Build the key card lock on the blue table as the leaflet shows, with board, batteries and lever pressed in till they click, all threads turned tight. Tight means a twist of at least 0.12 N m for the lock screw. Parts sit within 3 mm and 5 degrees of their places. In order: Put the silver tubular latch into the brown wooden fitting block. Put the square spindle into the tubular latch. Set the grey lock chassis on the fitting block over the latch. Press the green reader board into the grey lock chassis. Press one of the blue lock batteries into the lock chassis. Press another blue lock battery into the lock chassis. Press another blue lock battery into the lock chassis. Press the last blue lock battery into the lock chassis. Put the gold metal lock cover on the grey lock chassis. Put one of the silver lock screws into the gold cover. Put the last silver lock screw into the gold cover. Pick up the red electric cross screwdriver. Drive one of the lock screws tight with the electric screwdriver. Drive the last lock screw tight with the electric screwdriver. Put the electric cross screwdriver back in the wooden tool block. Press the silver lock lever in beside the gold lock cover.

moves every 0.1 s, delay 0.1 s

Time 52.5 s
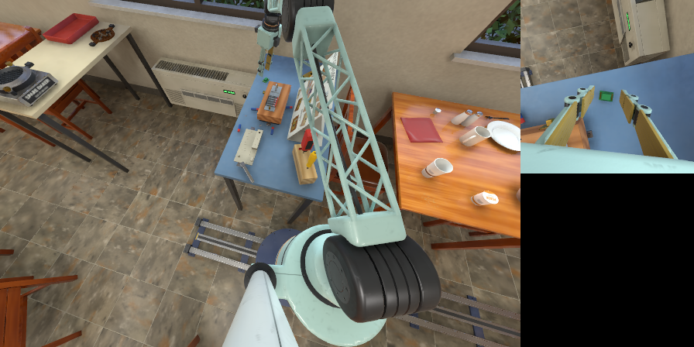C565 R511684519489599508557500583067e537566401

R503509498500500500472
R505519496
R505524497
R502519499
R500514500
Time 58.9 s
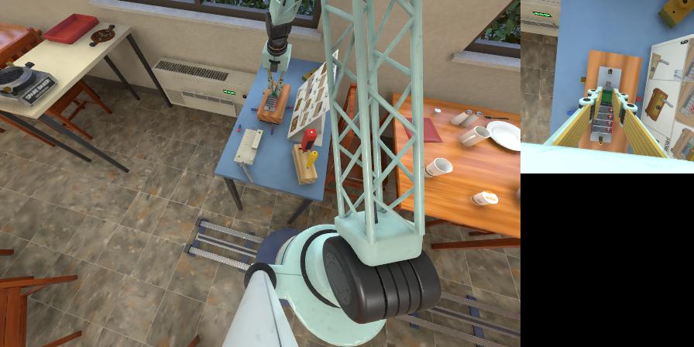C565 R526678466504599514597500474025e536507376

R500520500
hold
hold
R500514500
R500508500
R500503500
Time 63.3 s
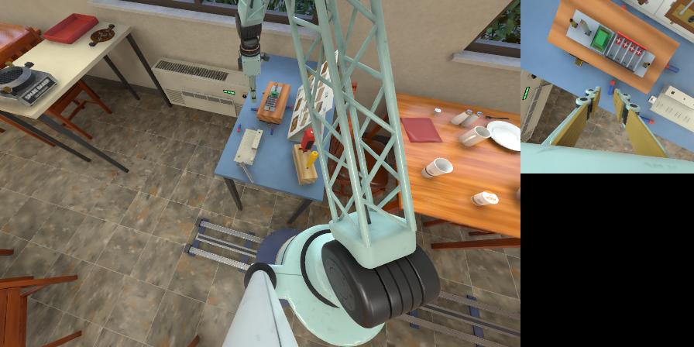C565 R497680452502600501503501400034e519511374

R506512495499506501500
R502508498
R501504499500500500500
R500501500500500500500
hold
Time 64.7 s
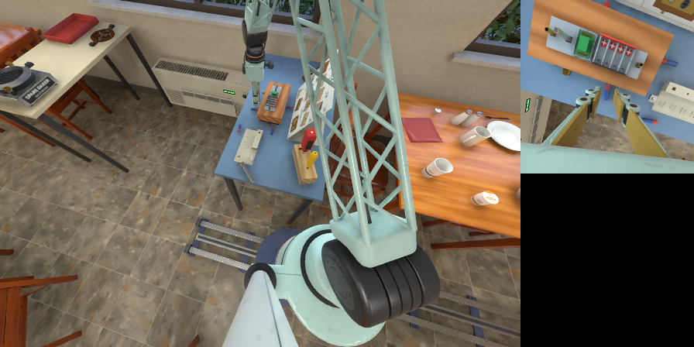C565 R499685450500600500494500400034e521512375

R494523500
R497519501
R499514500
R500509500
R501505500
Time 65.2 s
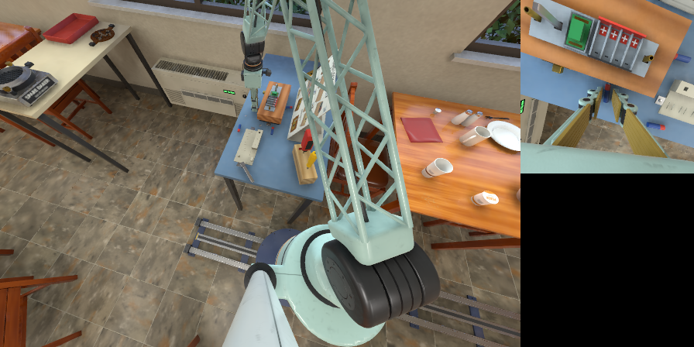C565 R497694450500600500494500400026e519518378

R501503500
R500502500
hold
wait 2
R500500500500500500482
hold
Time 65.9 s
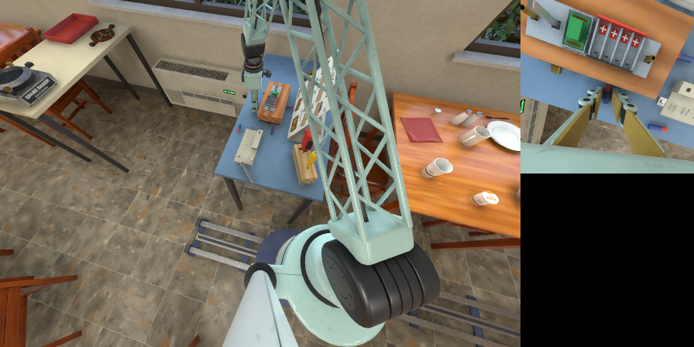C565 R497696450500600500494500400026e519519379

hold
hold
hold
hold
R500494500
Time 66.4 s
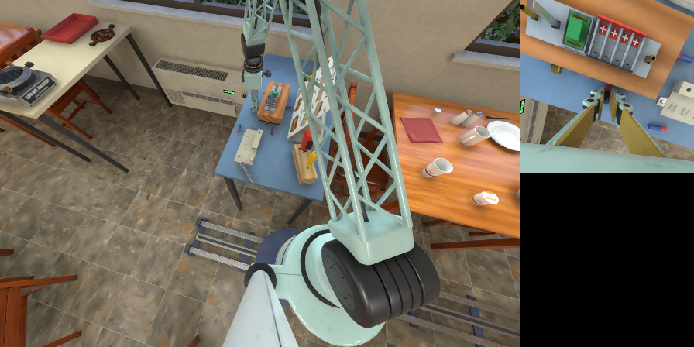C565 R497696450500600500494500400013e519519379

R500482500
R500468500
R500456500500501500500
R504451500499502500500
R511448502499504500500
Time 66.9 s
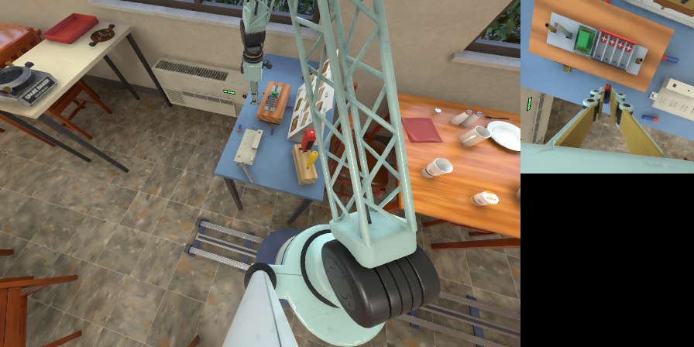C565 R498678450500600501492501400013e521507372

R524458505499506500500
R540473507499509500500
R549491509499510500500
R549504510499510500500
R538511508499507499500
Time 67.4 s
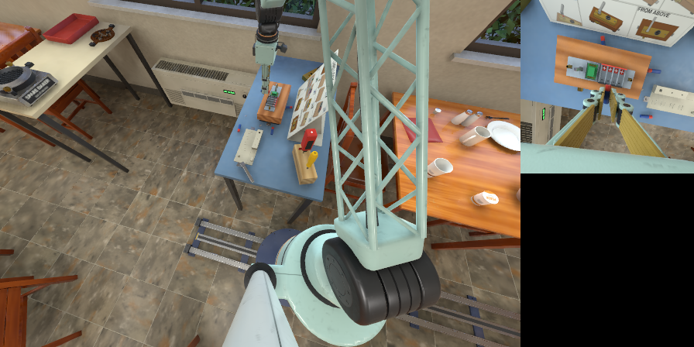C565 R517667454499600500478500403013e534500370

R522514504500504498500
R509512501
R503509500
R502506500
hold
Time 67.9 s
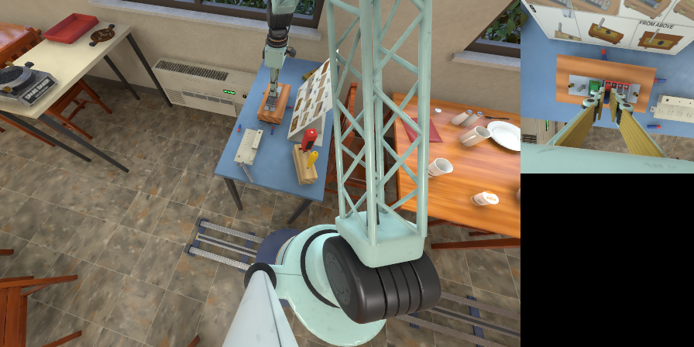C565 R523672455501600500474500403013e537504373

hold
hold
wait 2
R500503500500501501500
R500507500
R500510501
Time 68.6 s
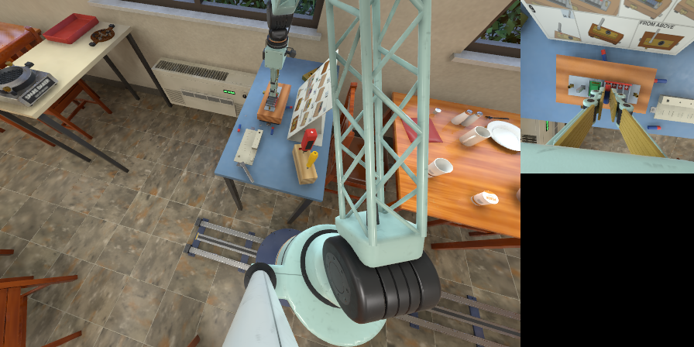C565 R524672455500600500474500404013e537504373

R500510501
R500508501
R500506500
R500504499
hold
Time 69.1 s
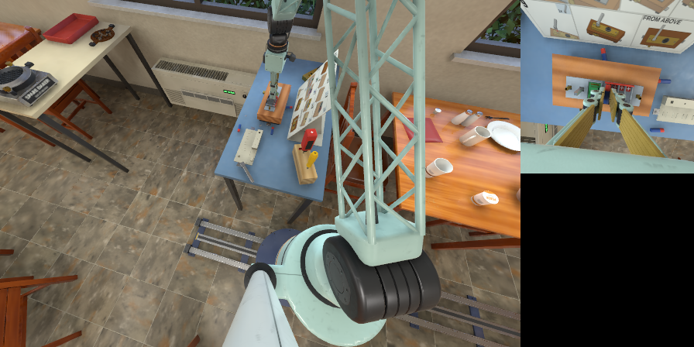C565 R524677455500600500473500404013e537506375

R500502500
hold
hold
R500502500500500500510
R500502500500500500506
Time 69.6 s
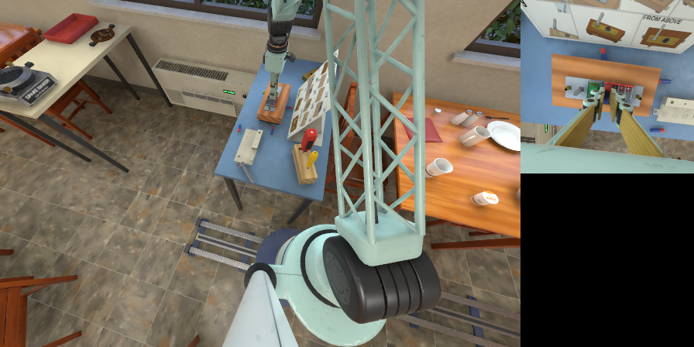C565 R524677455500600500473500404013e537507375

hold
hold
R500496500
R500490500
R500489500
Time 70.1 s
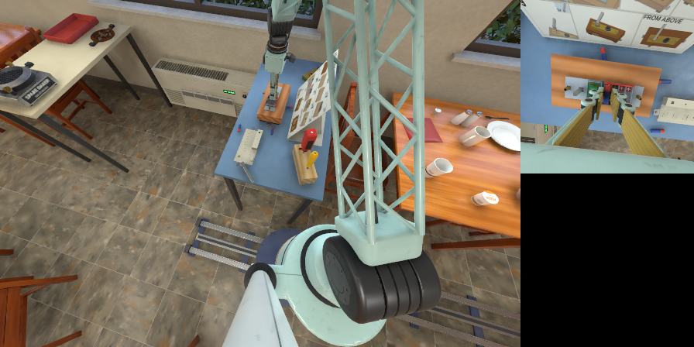C565 R524677455500600500473500404020e537507375

R500494500
hold
R500500500
hold
hold
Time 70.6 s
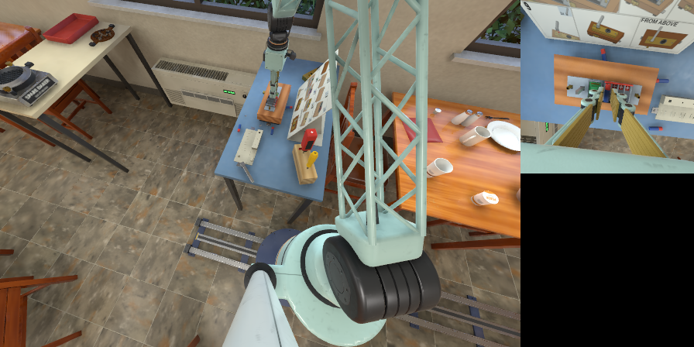C565 R524674455500600500473500404020e538505374

R500500500500500500481
hold
hold
hold
R500501500
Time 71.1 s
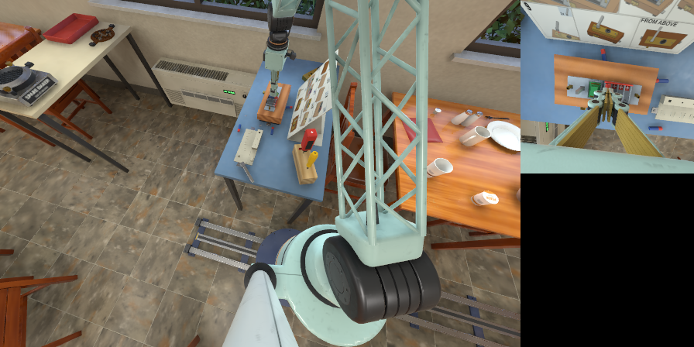C565 R524674455500600500473500404000e538505374

R500504500
R500508500
R500510500
R500510500
R500511500
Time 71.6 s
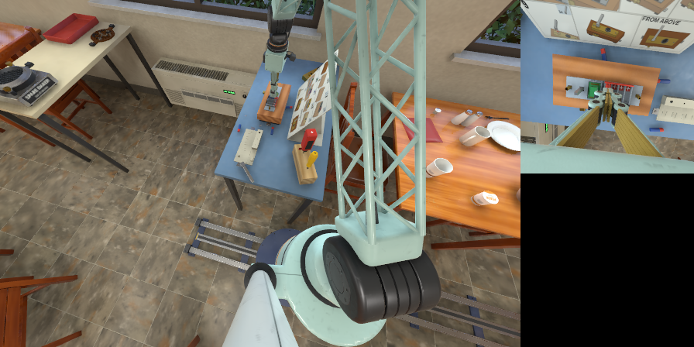C565 R524676455500600500473500404000e537506375

R500512500
R500513499
R499514499
hold
hold
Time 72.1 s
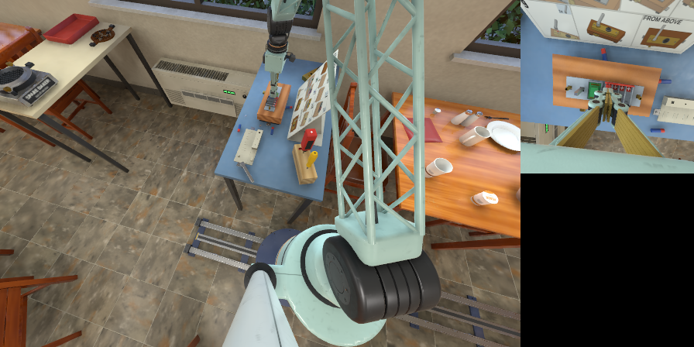C565 R523677456500600501473501404000e537507376

R500502499499500500520
R500491498500498500500
R500481491500491500500
R500477482500482501500
R499485473500471500500
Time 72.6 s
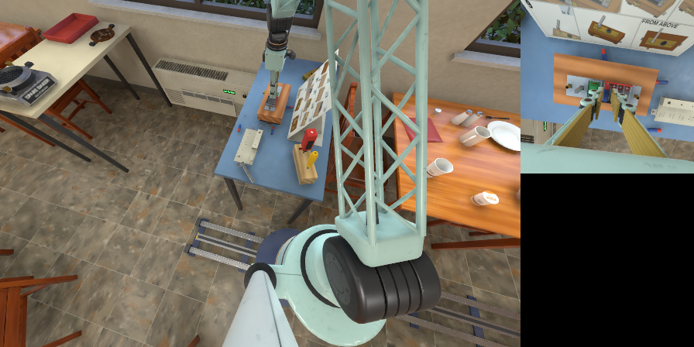C565 R523672453500600500482500402026e537501371

R499495464500462500500
R498499460499457500500
R499500460499456500500
R499500460498457499500
R499500460498457499500
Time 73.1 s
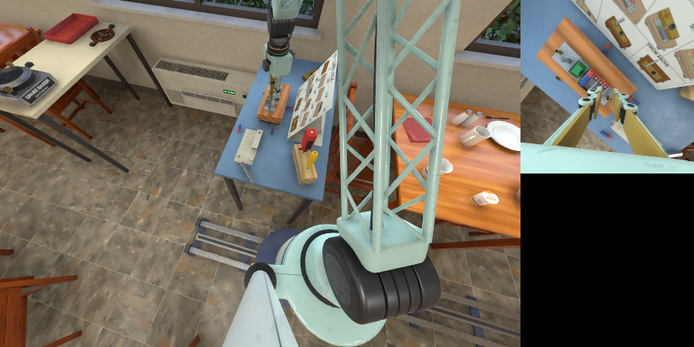C565 R523670436500600502544502410026e537492363

R499502459498457499500
R499505460498457500500
R499516465498463500500
R499530474498471500500
R499534484498482500500
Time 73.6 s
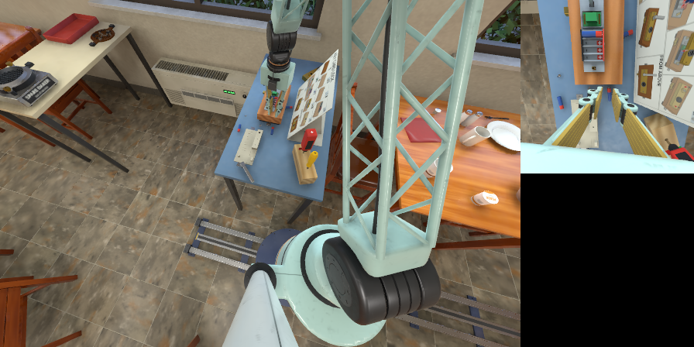C565 R523674415500600501595501470026e534487359

R500526493499492500500
R500514498
R500508499
R500505500
hold
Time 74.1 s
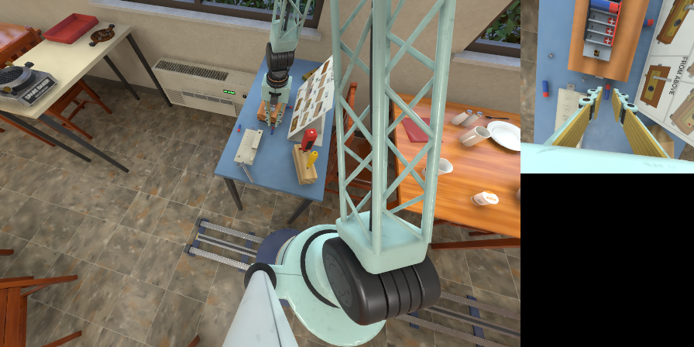C565 R523684411500600500598500482026e533492363

R500500501500500500500
hold
hold
R500502499
R500510496500499500500
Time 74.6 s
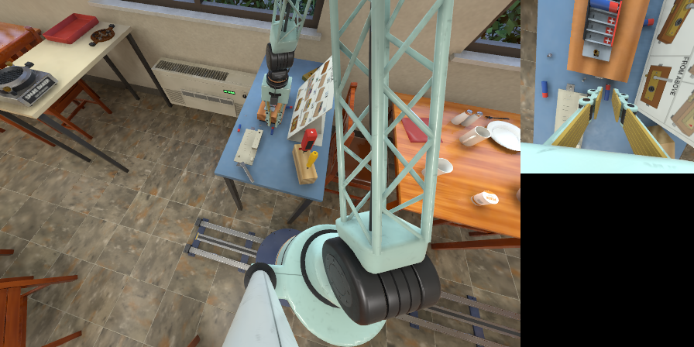C565 R523684411500600500598500482026e533492363

R499519494
R499522496500499500500
R500519498
R500514499
R500510499
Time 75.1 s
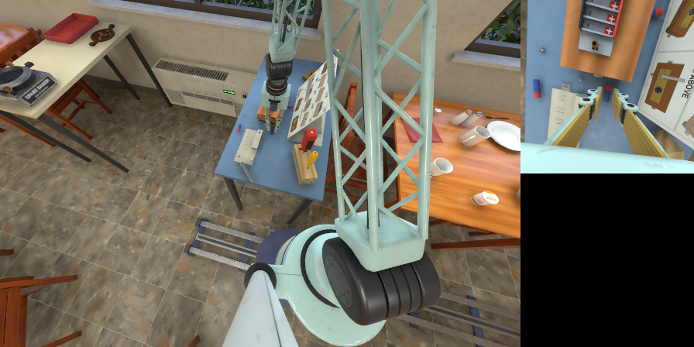C565 R522693410500600500599500483026e532498368

R500506500
R500503501
hold
R500500500
hold
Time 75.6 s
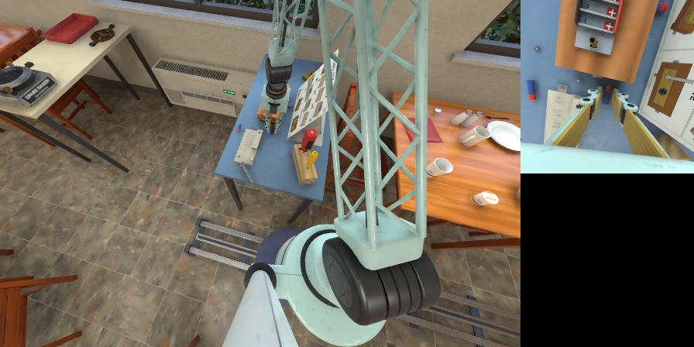C565 R522696410500600500599500483026e531500369

hold
R500500500500500500481
hold
hold
hold
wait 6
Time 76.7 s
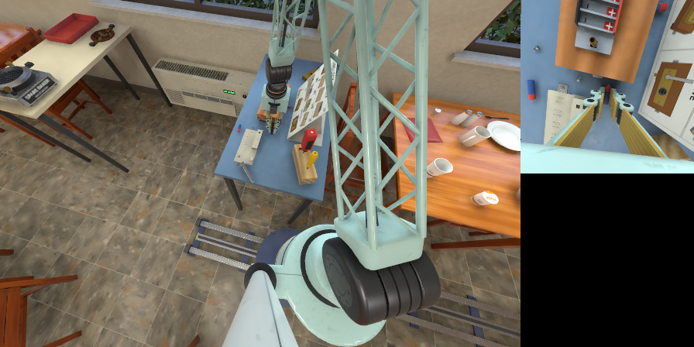C565 R522696410500600500599500483013e531500369

R500498500
R500490500
R500478500500502500500
R500466500500508500500
R500460502499516500500
R500462512499527500500
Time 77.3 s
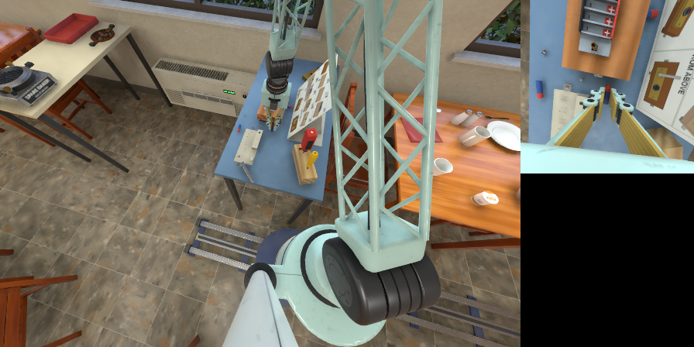C565 R522685410500600501597500475013e533491362

R499468523499536500500
R499479532499541500500
R499486536499542500500
R499491538500542500500
R499491538501542500500
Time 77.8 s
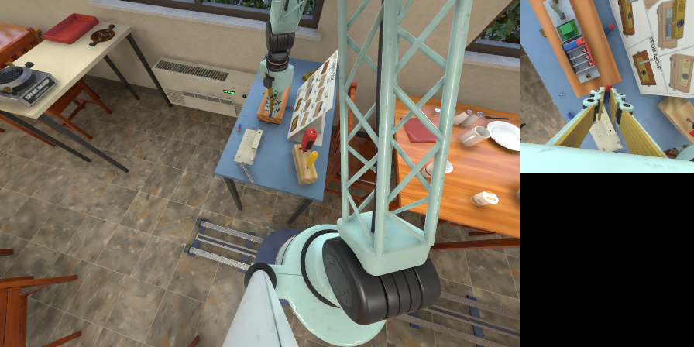C565 R522672423500600499560499420013e535490361

R499491537502542500500
R500493537502541500500
R500497534502538500500
R499501530502533500500
R499507520502522500500
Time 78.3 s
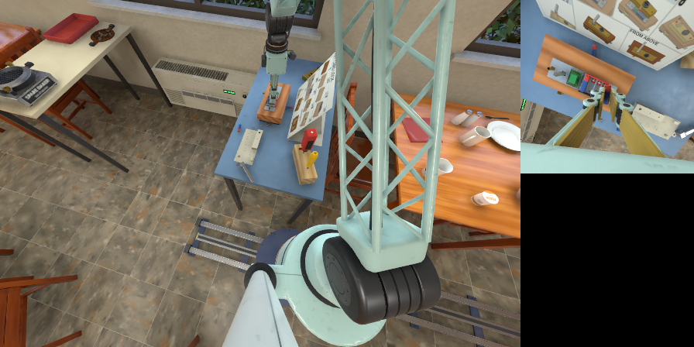C565 R521668442500600499491499400013e536496367

R500511510501512500500
R500509503501505500500
R500506501501502500500
R500503501
hold
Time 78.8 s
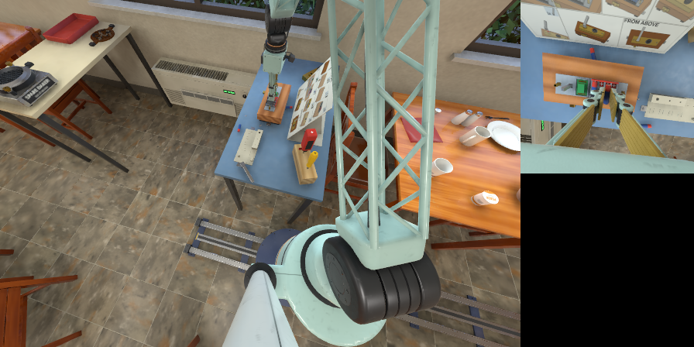C565 R521672446500600500474500403013e536499369

hold
hold
hold
hold
R499503500
R499507500500500499500
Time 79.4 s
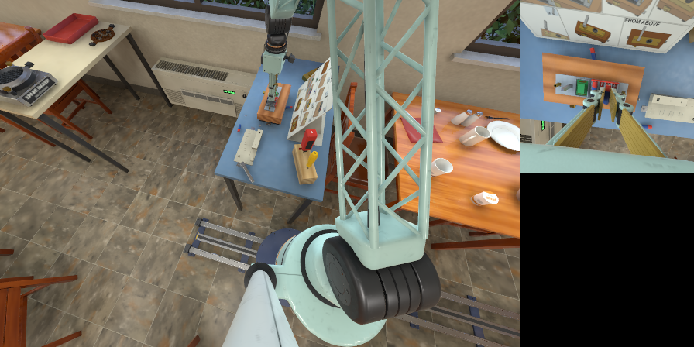C565 R521673447500600500474500403013e536500370

R499510500
R500509500
R500507500
R500506499
R500504499
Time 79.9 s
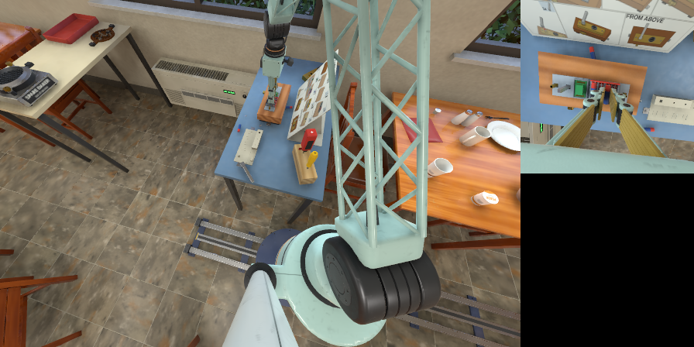C565 R521677446501600500474500403013e535502372

R500502500
hold
hold
R500502500500500500510
R499502500500500500506
